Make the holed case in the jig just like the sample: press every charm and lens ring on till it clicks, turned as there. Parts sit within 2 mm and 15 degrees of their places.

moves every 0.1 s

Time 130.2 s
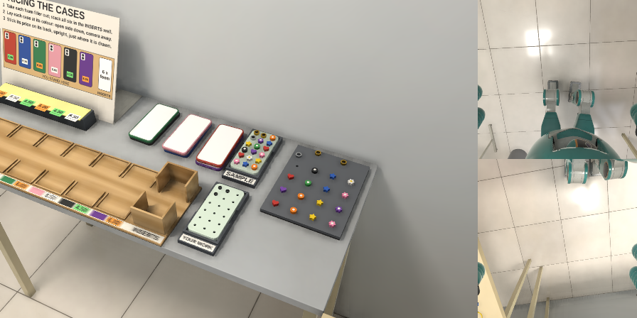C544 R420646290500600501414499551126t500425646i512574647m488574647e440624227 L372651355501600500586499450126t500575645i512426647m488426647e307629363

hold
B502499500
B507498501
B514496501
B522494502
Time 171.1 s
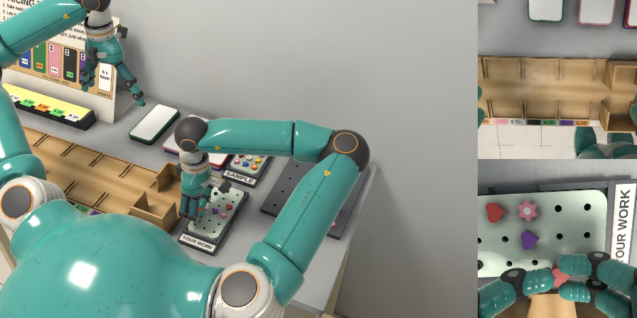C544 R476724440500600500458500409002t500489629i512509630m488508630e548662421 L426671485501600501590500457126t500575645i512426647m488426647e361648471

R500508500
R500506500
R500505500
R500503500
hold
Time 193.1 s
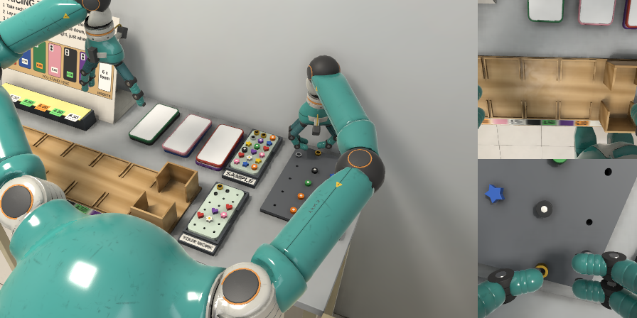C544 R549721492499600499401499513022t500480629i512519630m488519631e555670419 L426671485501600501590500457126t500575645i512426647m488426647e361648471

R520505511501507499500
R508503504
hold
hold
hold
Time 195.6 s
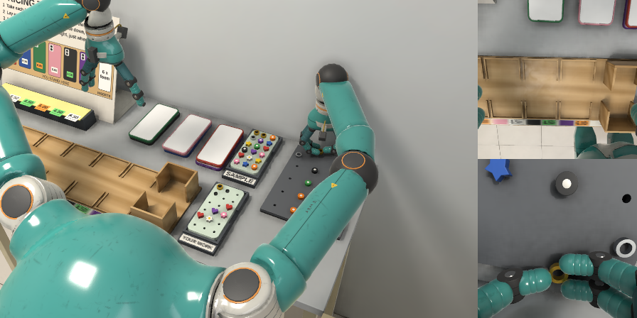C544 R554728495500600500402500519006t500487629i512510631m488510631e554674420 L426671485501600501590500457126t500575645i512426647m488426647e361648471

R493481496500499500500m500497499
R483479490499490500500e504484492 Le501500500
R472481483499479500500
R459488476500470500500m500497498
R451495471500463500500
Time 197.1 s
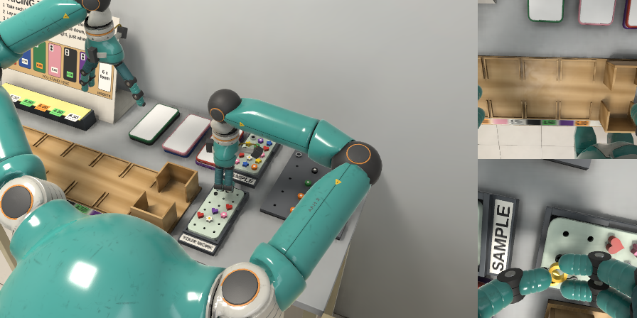C544 R492721460500600501483501401006t500487629i512509631m488510631e554666418 L426671485501600501590500457126t500575645i512426647m488426647e361648471

R500500500
hold
R500501500499500500500
R500508500
R499515499
R499514499
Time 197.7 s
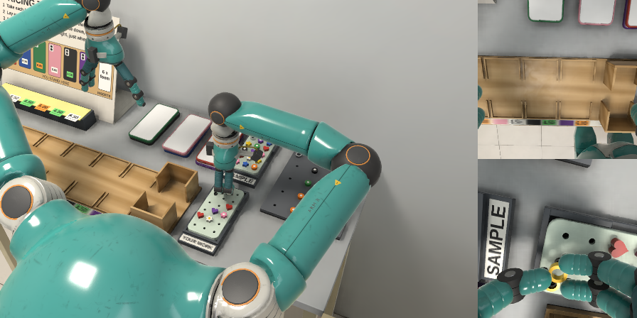C544 R492724459500600500483500401006t500487629i512509631m488510631e554668419 L426671485501600501590500457126t500575645i512426647m488426647e361648471

R500509500
R500506500
R499504500
R500503500
hold
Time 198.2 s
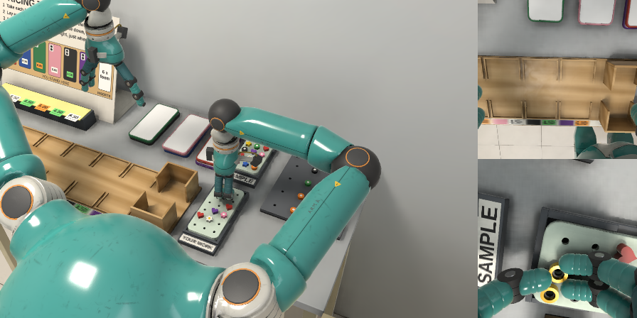C544 R492727459500600500483500401006t500487629i512509631m488510631e554669419 L426671485501600501590500457126t500575645i512426647m488426647e361648471

hold
R500502501
R500503501
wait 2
Rt500501500i500498499m500498499
Rt500500501i500499500m500499500
Rt500498500i500502500m500502500
Rt500497500i500503500m500503500
R500503500
hold
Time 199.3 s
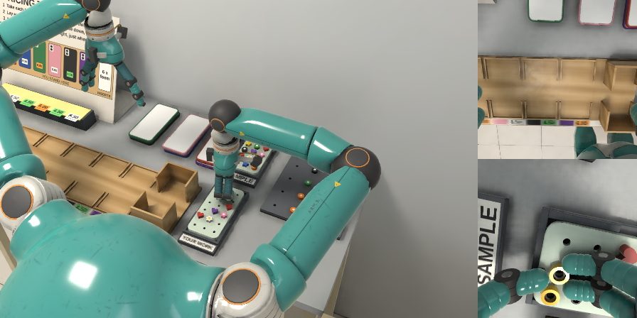C544 R492728459500600500483500401011t500484629i512512630m488512630e554670419 L426671485501600501590500457126t500575645i512426647m488426647e361648471

R500497500t500501500
R500489500m500502501
R506482504501499500500t500496500i500507500m500508500
R516481512501498500500m500507500
R528486520500496500500
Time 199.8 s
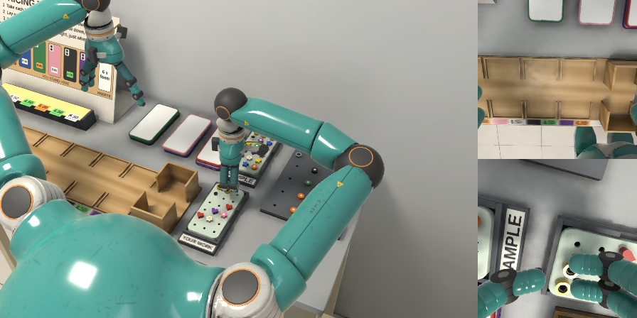C544 R496721463500600500485500401020t500481629i512518631m488518631e555667418 L426671485501600501590500457126t500575645i512426647m488426647e361648471

R536492527499495500500t500498501m500502500
R541497531500494500500e505502496
R542499532500494500500e504503497
R542500532500494500500e500503501
R541500532501494500500
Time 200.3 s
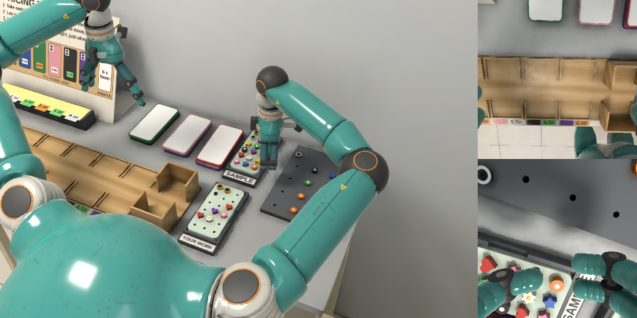C544 R519719480499600499496499400023t500480630i512519631m488519631e557669416 L426671485501600501590500457126t500575645i512426647m488426647e361648471

R541502532501494499500
R542504532501493499500
R536507528500494500500
R528508522500496500500
R517506514501497499500
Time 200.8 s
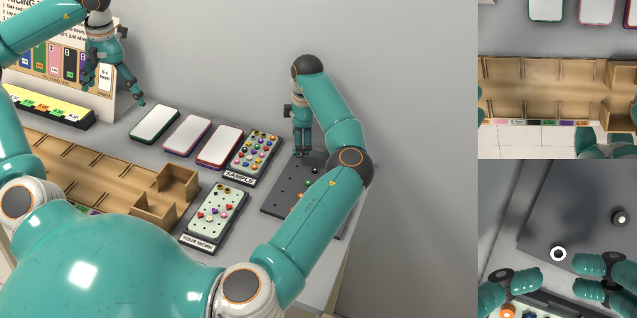C544 R539722495499600499506499400023t500480630i512519631m488519631e552672422 L426671485501600501590500457126t500575645i512426647m488426647e361648471

R507503506
hold
hold
hold
hold
R498513500
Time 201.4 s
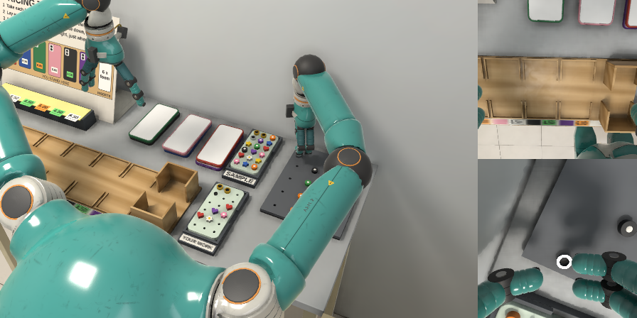C544 R540723495500600500507500400023t500480630i512519631m488519631e551673422 L426671485501600501590500457126t500575645i512426647m488426647e361648471

R496524499
R497521499
R499509500t500505500i500496500m500495500
R500503500t500506500i500495500
Ri500495500m500495500
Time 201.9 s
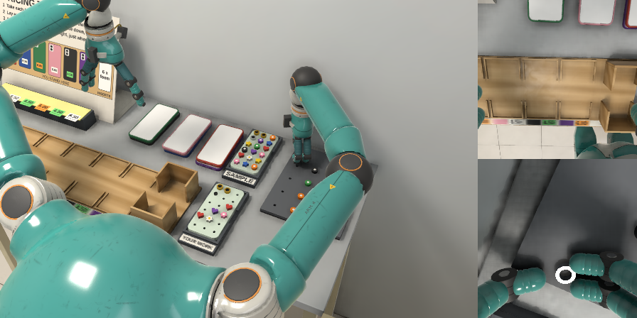C544 R539731495500600500507500400016t500483630i512517631m488516631e552676422 L426671485501600501590500457126t500575645i512426647m488426647e361648471

Rt500504500i500495500m500494500
Ri500495500m500494500
Rt500503500i500495500m500494500
Rt500499500i500495500m500494500
Rt500500499i500499499m500499499
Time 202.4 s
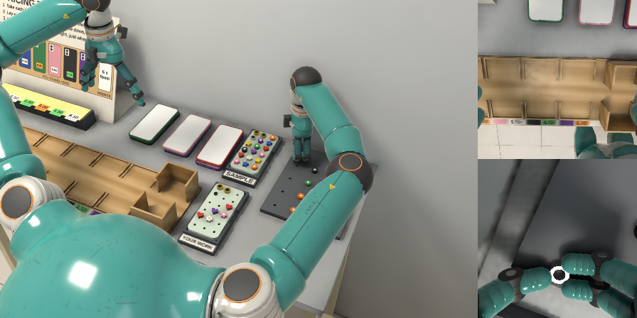C544 R539730495500600500507500400007t500486630i512511631m488510632e552676422 L426671485501600501590500457126t500575645i512426647m488426647e361648471

Rt500503497i500498498m500498498
R500497500i500499498m500499498
R499492500t500504498i500497499m500498499
R498485499
R494480496
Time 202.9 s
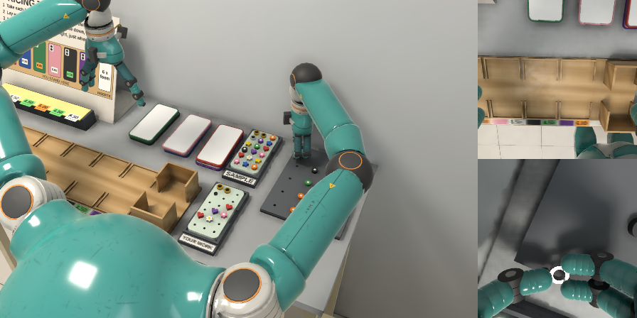C544 R538727495500600500507500400006t500487629i512511631m488510631e552675422 L426671485501600501590500457126t500575645i512426647m488426647e361648471

R485478489500497500500i500497498m500497498
R475481482500493500500
R465488475500489500500
R457494470499487500500
R454499467499486500500
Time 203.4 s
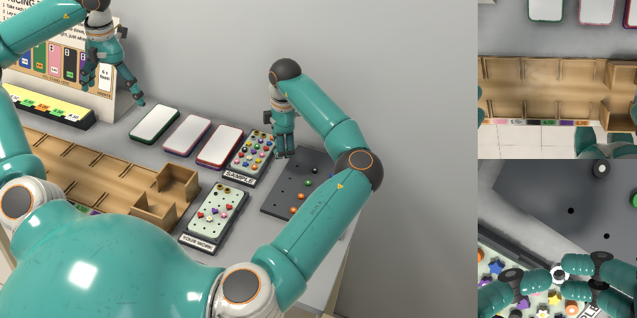C544 R523719484500600500522500402006t500487629i512511631m488509631e555670418 L426671485501600501590500457126t500575645i512426647m488426647e361648471

R453500467500486500500e501493497
R453500467500487500500
R453501468499487500500
R453502468499486501500
R455504469499486501500
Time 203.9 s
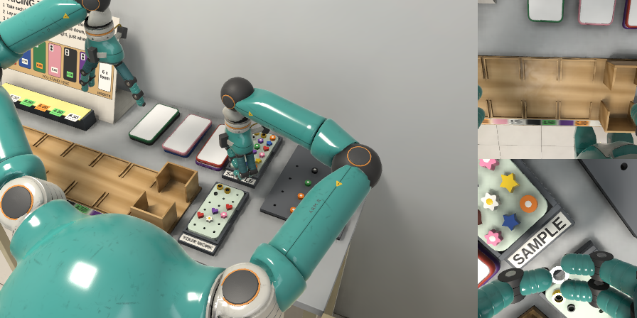C544 R496719466500600501547500412006t500487629i512511631m488509631e554667419 L426671485501600501590500457126t500575645i512426647m488426647e361648471

R463505474499489500500
R474505482499493500500t500502500i500496498
R487503491500496501500
hold
hold
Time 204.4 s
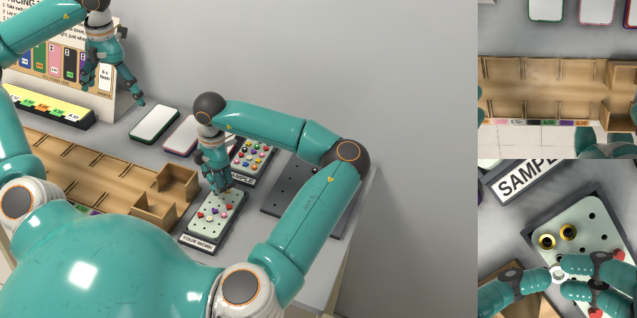C544 R484721457500600501558500418006t500487630i512510631m488509631e549668422 L426671485501600501590500457126t500575645i512426647m488426647e361648471

hold
R500508500
R500516499
R500515499
R500508500
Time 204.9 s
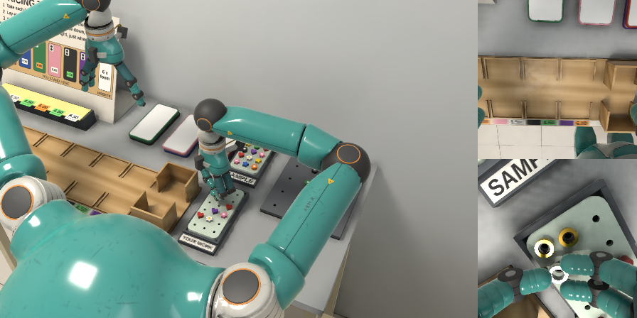C544 R484726457500600500558500418006t500487630i512510631m488509631e550670423 L426671485501600501590500457126t500575645i512426647m488426647e361648471

R500506500
R500505500
R500503500
hold
hold
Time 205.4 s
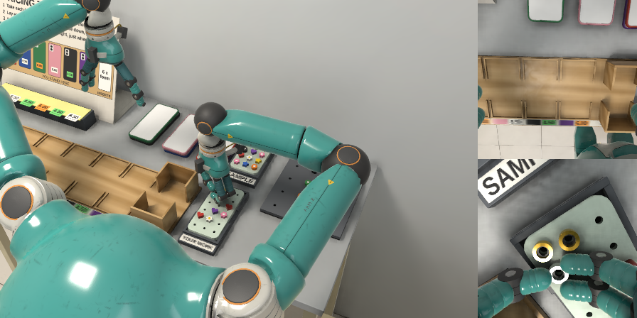C544 R484727457500600500558500418006t500487630i512510631m488509630e550671423 L426671485501600501590500457126t500575645i512426647m488426647e361648471

R500502501
R500503501t500503499i500496497m500498500
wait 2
Rt500501500i500498499m500499500
Rt500499500i500499500m500499500
Rt500498500i500501500m500501500
Rt500497500i500503500m500503500
hold
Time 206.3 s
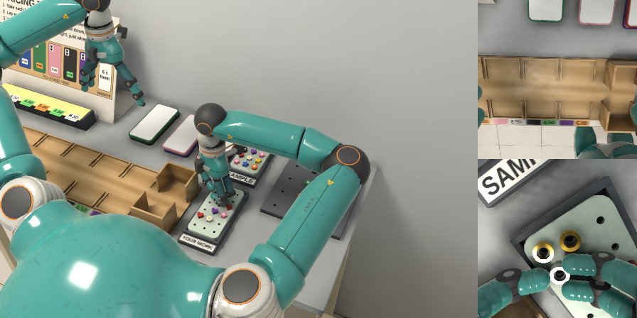C544 R484728457500600500558500418010t500485629i512513630m488511630e550672423 L426671485501600501590500457126t500575645i512426647m488426647e361648471

hold
R500497500
R501490499
R509483501499497500500t500498500i500503500m500504500
R524480505499491499500
R540484508498484498500t500499500i500502500m500503500
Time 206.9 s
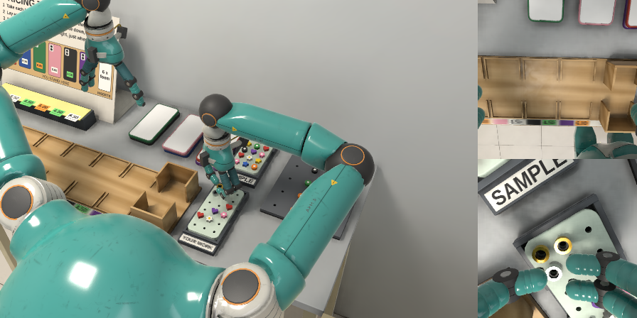C544 R489721458501600500563499422015t500483629i512515630m488515630e552669420 L426671485501600501590500457126t500575645i512426647m488426647e361648471

R554492510498479498500e523500479
R561498512498477498500e524502477
R563500512498476497500e523503476
R562501512498475497500
R562503512498475497500
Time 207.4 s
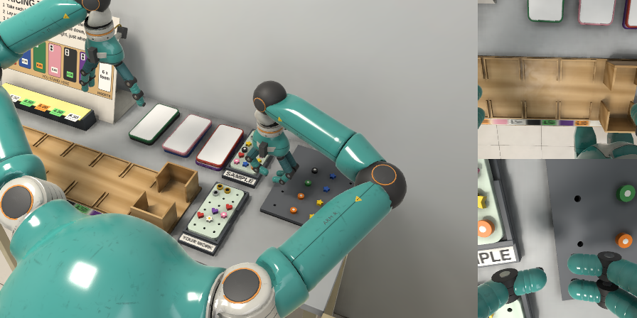C544 R522720464506600497589494456016t500483629i512516630m488516630e565671408 L426671485501600501590500457126t500575645i512426647m488426647e361648471

R555505510499478497500
R542509507500483497500
R526508505500489498500
hold
R502501501
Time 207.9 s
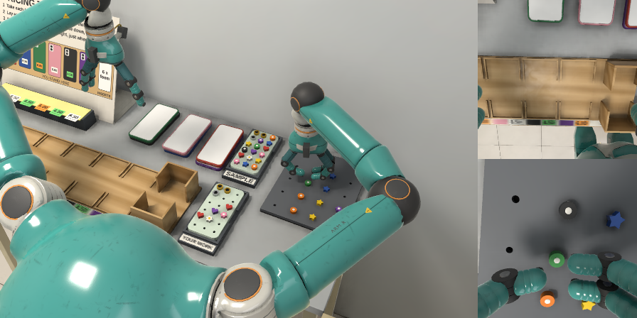C544 R542723468510600498598490481016t500483629i512516630m488516630e569673403 L426671485501600501590500457126t500575645i512426647m488426647e361648471

hold
hold
R499511499
R500521499
R500518500
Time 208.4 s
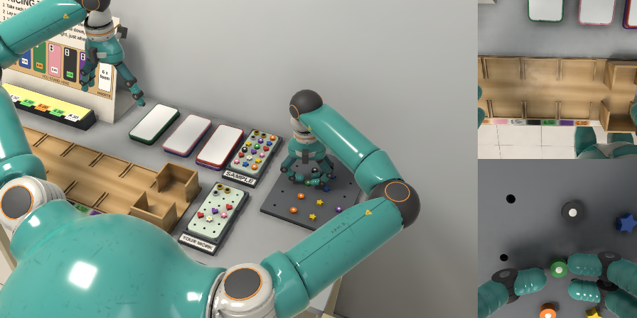C544 R542729468510599498598490481016t500483629i512516630m488516630e570676403 L426671485501600501590500457126t500575645i512426647m488426647e361648471

R500508500t500505500i500496500m500496500
R500503500t500506500i500495500m500495500
hold
Rt500504500i500495500m500495500
Rt500498500i500495500m500501500
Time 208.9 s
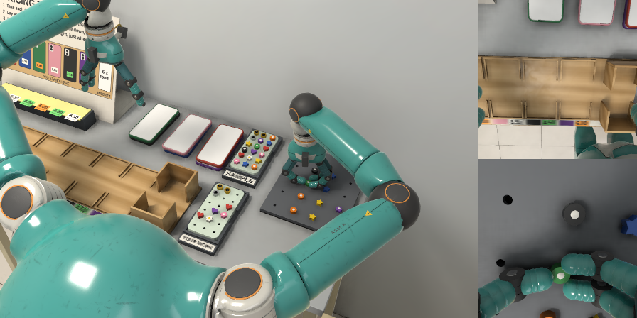C544 R542730468510599498598490481007t500488630i512511631m488512631e570677403 L426671485501600501590500457126t500575645i512426647m488426647e361648471

Rt500499500i500499500m500499500
Rt500501498i500499499m500498499
Rt500503498i500500499
Ri500499499
R500496500t500502499m500498499
